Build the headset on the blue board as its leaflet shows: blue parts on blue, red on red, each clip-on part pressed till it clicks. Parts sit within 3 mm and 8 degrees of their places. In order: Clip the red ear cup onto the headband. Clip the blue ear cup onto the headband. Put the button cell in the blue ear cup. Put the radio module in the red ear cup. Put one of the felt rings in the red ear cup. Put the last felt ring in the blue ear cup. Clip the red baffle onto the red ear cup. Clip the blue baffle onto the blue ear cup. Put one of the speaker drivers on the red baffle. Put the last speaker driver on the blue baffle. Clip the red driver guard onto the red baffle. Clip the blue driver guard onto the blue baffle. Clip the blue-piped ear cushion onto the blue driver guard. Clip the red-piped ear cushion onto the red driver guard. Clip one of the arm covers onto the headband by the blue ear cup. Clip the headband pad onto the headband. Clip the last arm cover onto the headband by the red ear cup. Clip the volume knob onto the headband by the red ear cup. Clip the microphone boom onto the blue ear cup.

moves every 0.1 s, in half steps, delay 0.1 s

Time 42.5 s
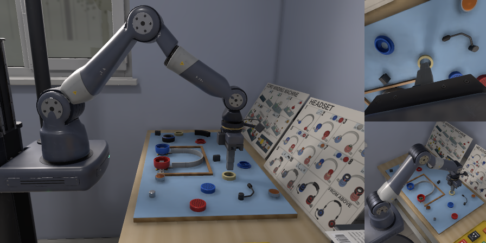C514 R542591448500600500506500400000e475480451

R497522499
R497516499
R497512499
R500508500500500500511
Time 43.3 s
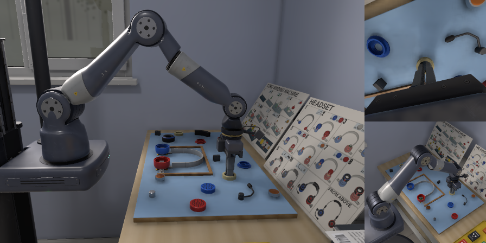C514 R541597448500600500506500400007e477483451

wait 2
R499472498
R491448501
R458442512
R422456526
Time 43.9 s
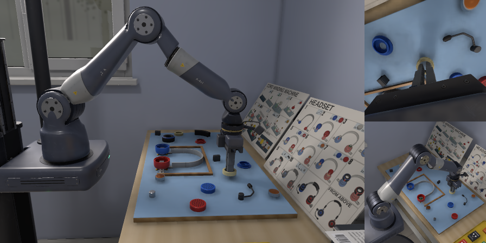C514 R541591448500600500506500400007e474479451

R402470532
R395480532
R395488532
R394490535
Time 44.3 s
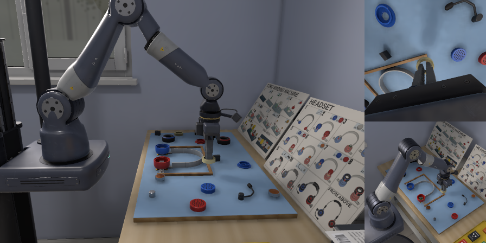C514 R522584455500600500506500400007e461467454

R394494535
R397500532
R408504528
R427508523
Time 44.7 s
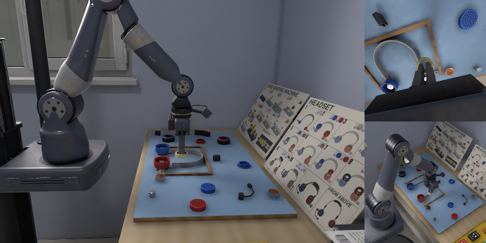C514 R499583462500600500506500400007e447458458

R449510516
R466510510
R482506505
hold
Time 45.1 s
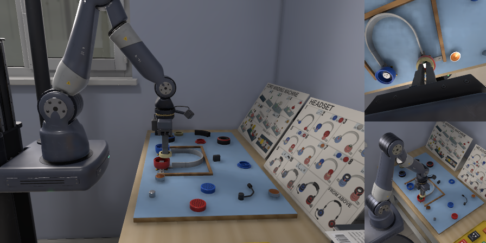C514 R487585466500600500506500400007e441456459

hold
hold
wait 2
R501500497
hold
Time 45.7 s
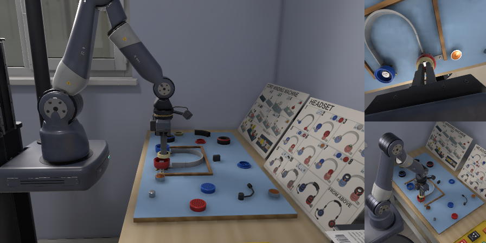C514 R487586466500600500506500400007e441456459

hold
R500500500
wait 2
R494504499
R489508498
R487510499
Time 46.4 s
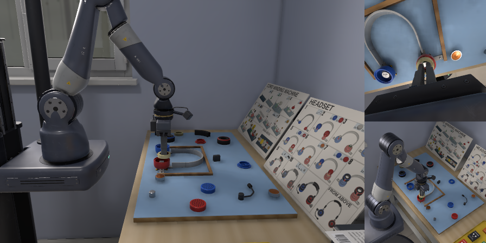C514 R487586466500600500506500400007e441456459

R492510498
R497510499
R499510498
R500508500
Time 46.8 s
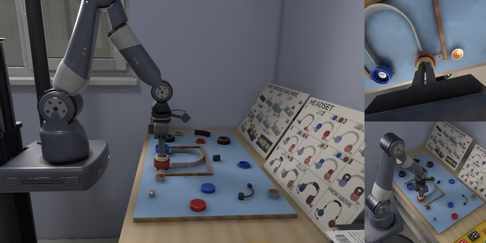C514 R485589466500600500506500400007e443456460

R500508500
hold
hold
hold
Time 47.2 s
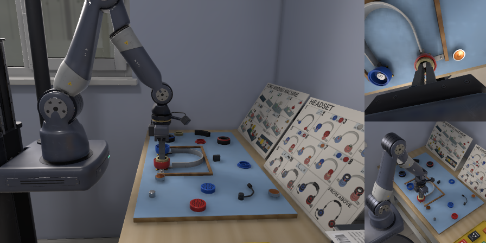C514 R485590466500600500506500400007e444457460

R499504498
R499508498
R499508498
R500506500
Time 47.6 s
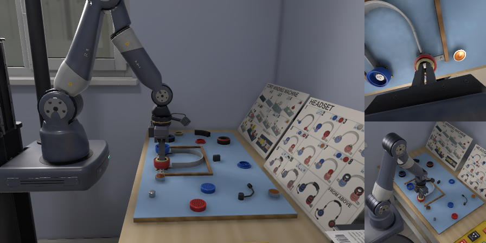C514 R485591466500600500506500400007e445458460

R500504500
hold
R499500498
hold
R499500498500500500495
hold
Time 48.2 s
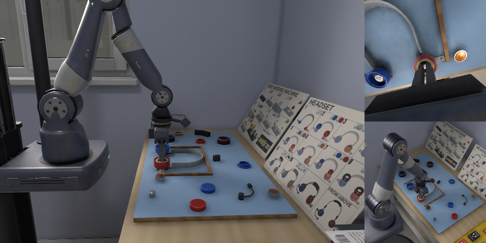C514 R485592466500600500506500400007e446458460

hold
hold
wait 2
R498480501
R499464506
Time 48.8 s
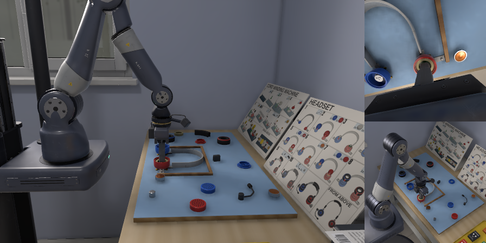C514 R485592466500600500506500400000e446458460

R505464535
R510476567
R513486591
R513492598
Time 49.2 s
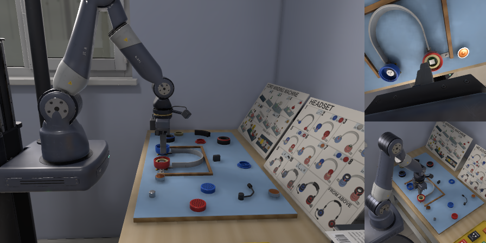C514 R486586474500600500506500400000e441456463

R514498603
R514500603
R514502603
R514502603
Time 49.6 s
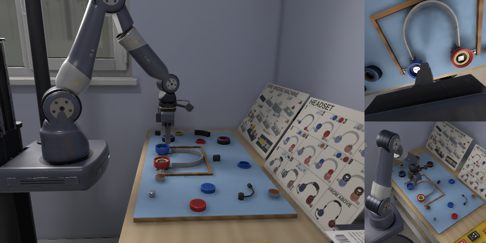C514 R489585496500600500506500400000e443458473

R514502603
R515504605
R514506603
R514506603
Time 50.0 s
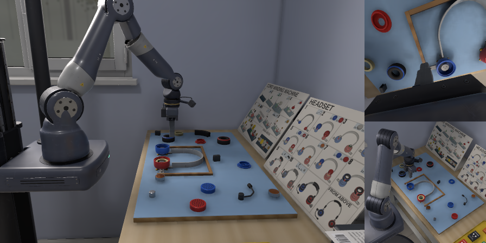C514 R492586518500600500506500400000e446464484

R515506602
R514508600
R512510601
R513510598
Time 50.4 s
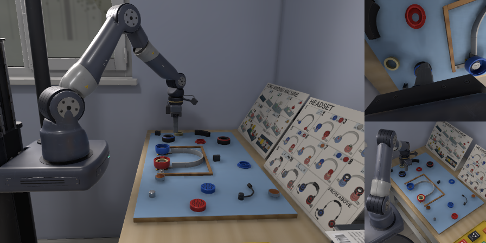C514 R495588541500600500506500400000e450472497

R512510585
R510510567
R506510551
R504508533
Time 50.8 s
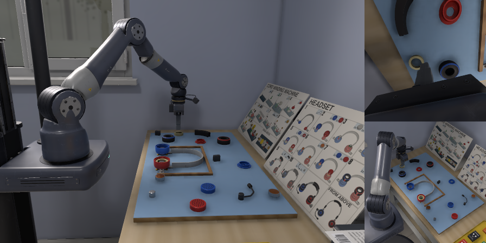C514 R497590560499600500506500400000e452482507

R501504516
hold
hold
hold
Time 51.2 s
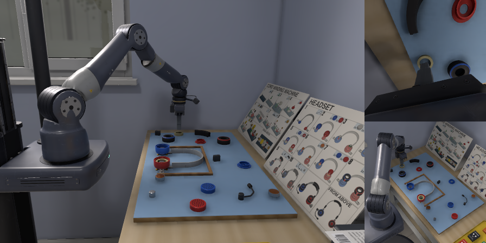C514 R498592565500600500506500400000e453485510

hold
hold
R498496497
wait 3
R500510500
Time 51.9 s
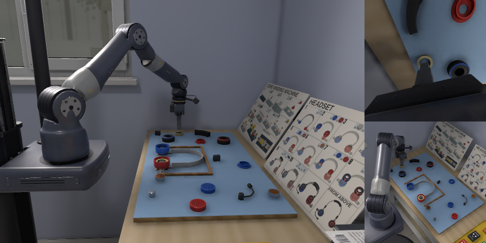C514 R498591564500600501506501400000e453485510

R500520500
R500522500
R499516498
R499512498
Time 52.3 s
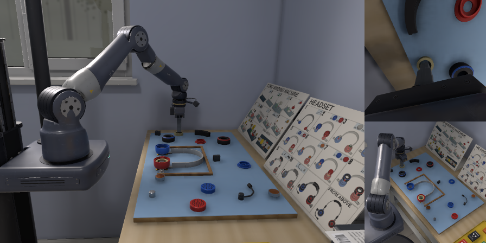C514 R498595565500600500506500400000e454487511

R499508498500500500511
hold
hold
hold
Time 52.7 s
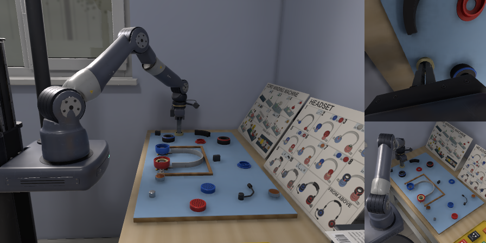C514 R498597565500600500506500400007e454488512

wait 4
R499480498
R497462492
R490456466
R484462434
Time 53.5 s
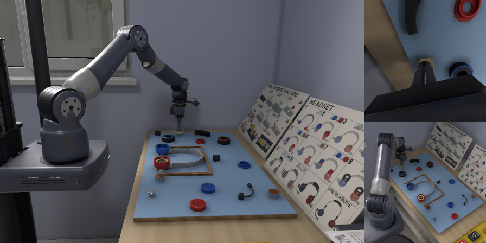C514 R498593564500600500506500400007e453485510

R482468412
R479476400
R477482396
R475484395
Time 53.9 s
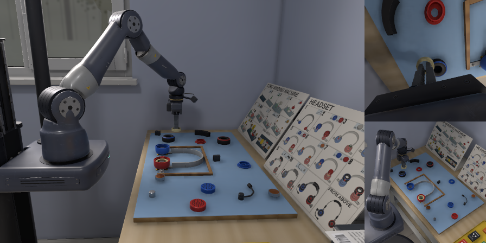C514 R494586547500600501506501400007e449473499

R475488395
R477492396
R477494396
R478498398
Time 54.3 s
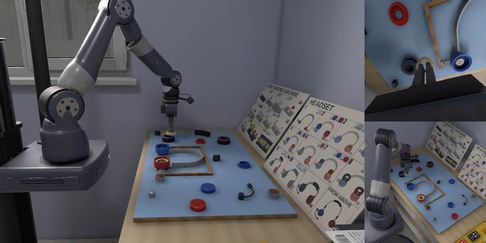C514 R489584525500600501506501400007e445464486

R481502410
R484506427
R488508448
R492508465
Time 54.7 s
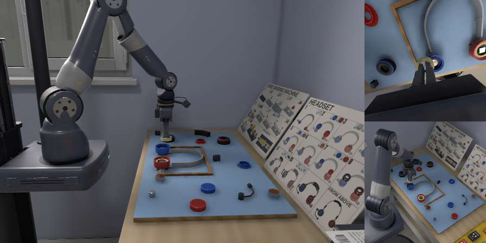C514 R485585506500600501506501400007e442459477

R496504483
hold
R499500498
hold
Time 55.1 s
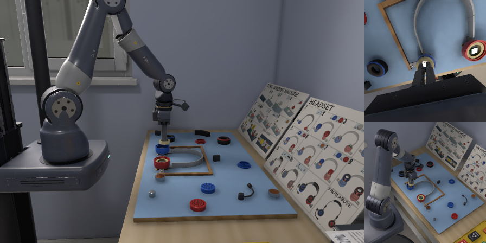C514 R485586501500600500506500400007e442458475

hold
R492502498
R487506499
R489510498
R492512498
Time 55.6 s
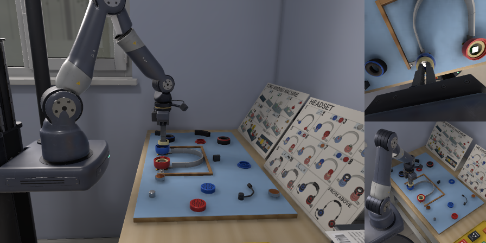C514 R483586501500600500506500400007e441458476

R496510498
R499508498
R499508498
R499508498
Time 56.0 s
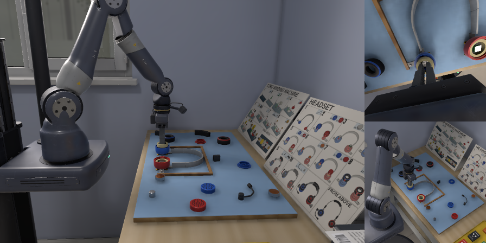C514 R482589501500600500506500400007e443459476

hold
hold
R499500498
hold
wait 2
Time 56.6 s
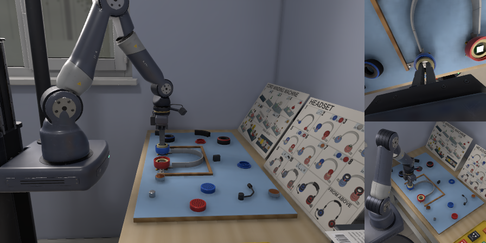C514 R482590501500600500506500400007e444460477

R500504500
R500510500
R499512498
R499510498
R499506498
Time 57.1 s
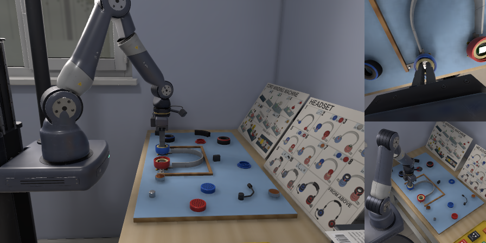C514 R482592501500600500506500400007e445461478

hold
hold
R499498498502500499495
hold
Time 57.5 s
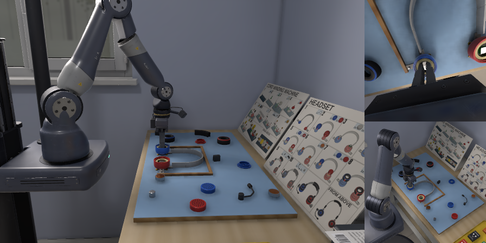C514 R482593501500600500506500400007e446461478

R499500498500500500500
hold
hold
hold
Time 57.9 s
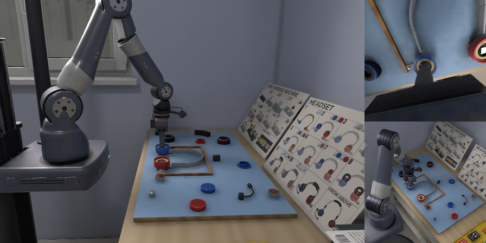C514 R482593501500600500506501400000e446461478

R501472497
R504450502
R531452526
R560470549500500500540
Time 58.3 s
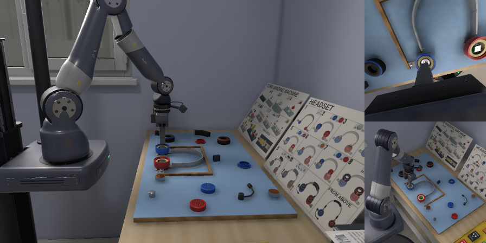C514 R483586502500600501506501400000e442459476

R576488563500500500540
R578500566500500500540
R578508566500500500539
R578512566
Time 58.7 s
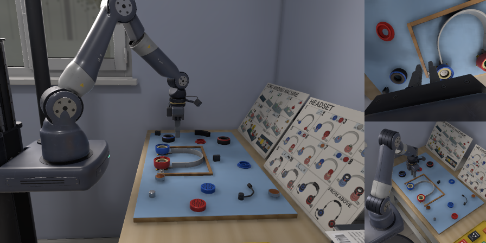C514 R499585516500600500506500400024e448464482

R578514566
R575516566
R563518555
R551516543
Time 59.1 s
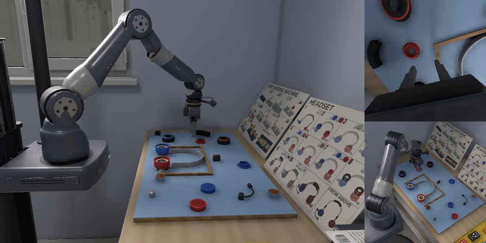C514 R516588531499600500506500400049e460476491

R538514530
R525512520
R511506510
hold
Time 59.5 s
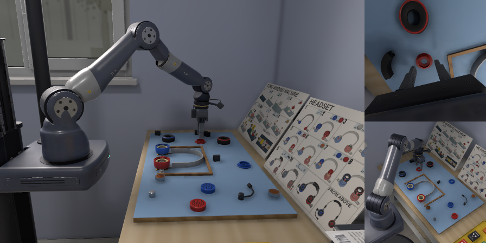C514 R523592537500600500506500400049e466485496

hold
hold
R499514498
R499530498
R497530499
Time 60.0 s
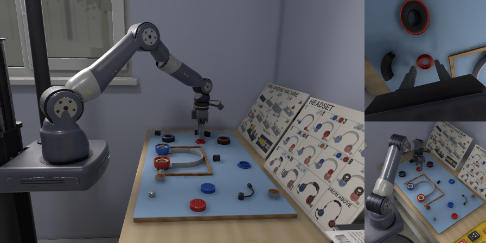C514 R524594537500600500506500400049e466486496

R497520499
R499508498
hold
hold
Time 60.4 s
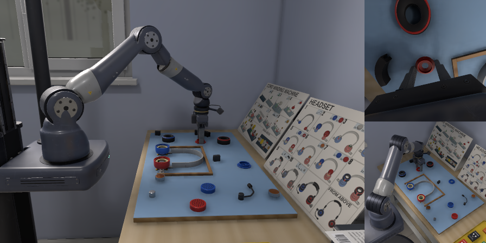C514 R524598537500600500506500400049e468488497

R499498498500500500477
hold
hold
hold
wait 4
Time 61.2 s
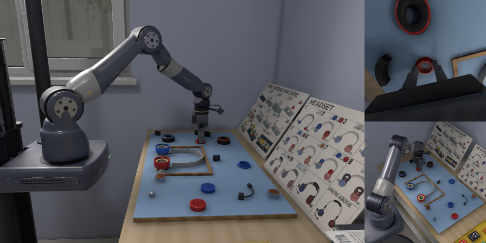C514 R524598537500600500506500400038e468488497

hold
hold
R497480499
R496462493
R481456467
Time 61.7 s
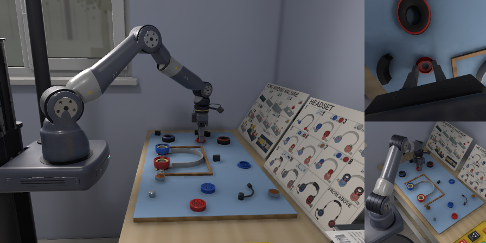C514 R523595537500600500506500400037e467487497

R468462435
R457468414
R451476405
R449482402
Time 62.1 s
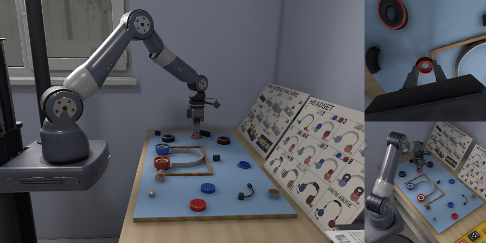C514 R517588523500600501506501400038e462476489

R449486402
R448488400
R450488399
R450490399
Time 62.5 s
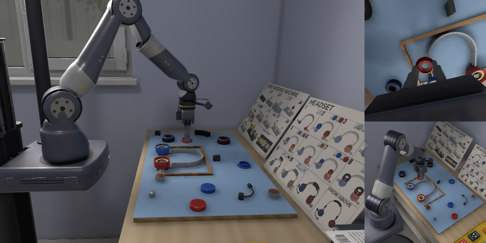C514 R506585502500600501506501400037e454466478

R449494402
R450498404
R453500404
R458502415
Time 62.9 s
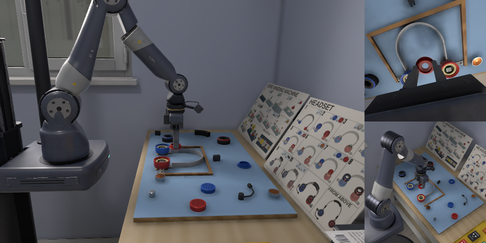C514 R495584481500600501506501400037e446459467

R464506433
R476508451
R484506468
R491504482
